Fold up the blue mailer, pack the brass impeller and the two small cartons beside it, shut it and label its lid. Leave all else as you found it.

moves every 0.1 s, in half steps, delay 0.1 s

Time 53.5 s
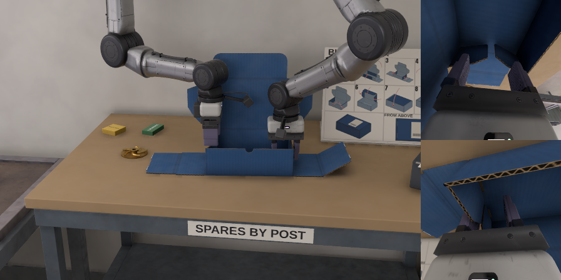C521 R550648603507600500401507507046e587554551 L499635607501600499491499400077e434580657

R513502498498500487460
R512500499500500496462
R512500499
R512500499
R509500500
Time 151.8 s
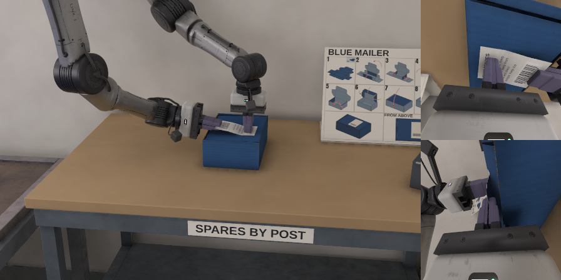C521 R505630624597514480486599503002e420579578 L525633620499600500402499520000e470555672

hold
hold
R496500500
R485498503
R469496506
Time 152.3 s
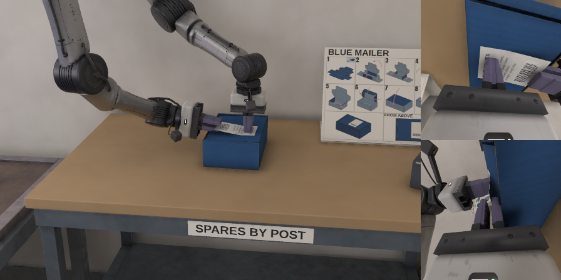C521 R505630624597514480486599503008e420579578 L525633620500600500402499520000e470555672

R452494509
R439490508500500500540 L499506502
R432482496500500500540 L499496502
R433474478500500500540 L496484500
R441464449498500499538 L480480503
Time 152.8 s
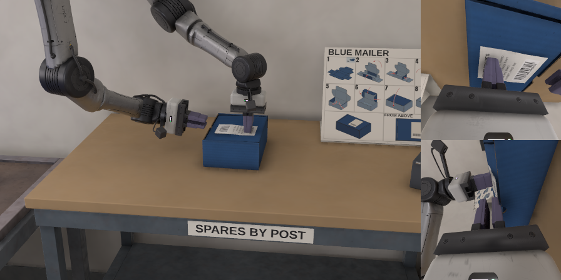C521 R493628625597514480486599503012e410580575 L525633620499600500402499520000e470556672

R451456429 L465486506
R462460430 L456502511500500500500
R473468449 L457510509
R487482473 L473520508
L491524504
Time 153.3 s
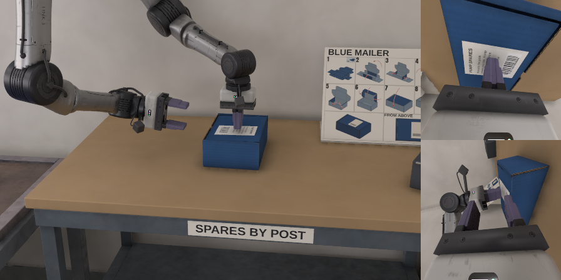C521 R481618611597514481486599502050e397578557 L516631622500600500402500520000e466561681

L500518500
L501506498
L500496500
L497484501
R500500500 L482480504
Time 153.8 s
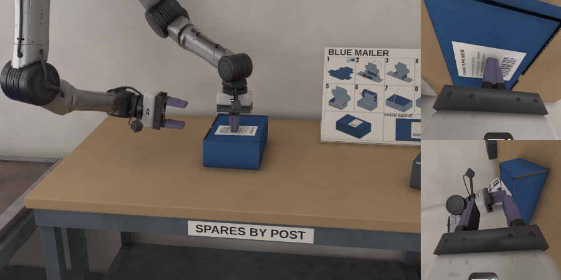C521 R481618610597514480486599502050e396578556 L515633622500600500402500520000e465561681

L467486507
L454502510
L457510509
L472520506
L490524502
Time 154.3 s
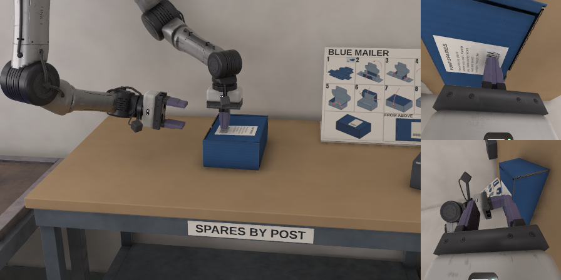C521 R481618610597514480486599502050e396578556 L507632624500600500402500520000e461565688

L500518500
L503504499
L502490501
L503468499500500500540
L505438498498500499540
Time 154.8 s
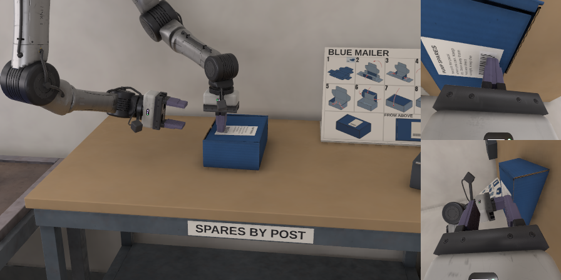C521 R481618610597514480486599502050e396578556 L506633624500600500402499520000e460565688

L510416498500500500540
L512408499500500500540
L514410496500500500540
L513428498500500500540
L508448497500500500540
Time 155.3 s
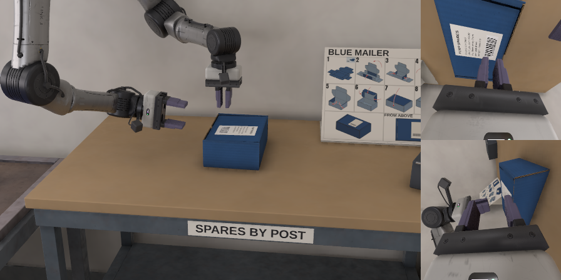C521 R481618610597514480486599502050e396578556 L508613624500600500402500520017e464562692

L503472499502500501534
hold
L500500500
hold
hold
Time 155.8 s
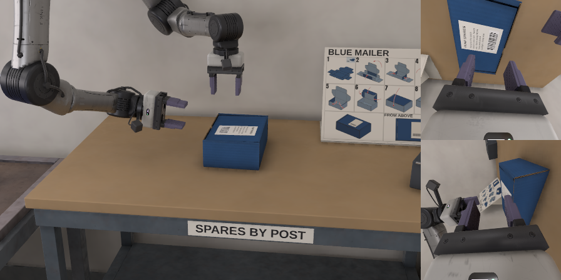C521 R481618610597514480486599502050e396578556 L509606623500600500402500520060e466561693

hold
hold
hold
hold
hold
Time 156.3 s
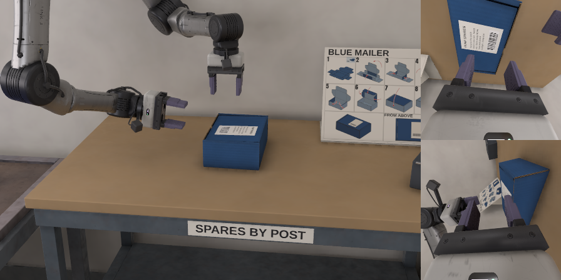C521 R481618610597514480486599502050e396578556 L509606623500600500402500520060e466561692

hold
hold
hold
hold
hold
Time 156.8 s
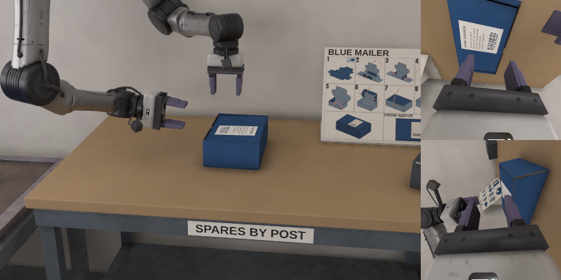C521 R481618610597514480486599502050e396578556 L509606623500600500402500520060e466561692

done
